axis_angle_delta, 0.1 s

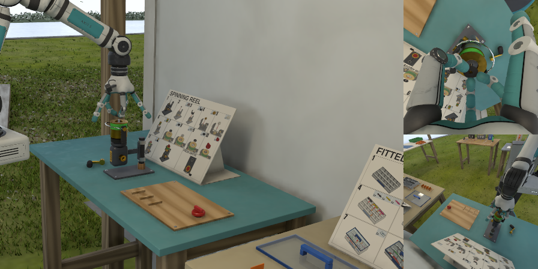R 495 -148 213, 0 0 -100, 42 91 0, 21, tips 0 -19 133, 94 -31 143, 11 15 132, -11 15 132, -100 -33 140. Camera -685 -1595 655, 72 64 -26, 67 -74 4

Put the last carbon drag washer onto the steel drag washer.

position: 0.0 0.1 -0.5; gripper: 0.7; thumb: 0.0 0.3 -0.2; index: 0.0 0.0 0.0; middle: -0.1 -0.2 -0.2; ring: 0.1 -0.2 -0.2; little: -0.2 0.0 -0.1
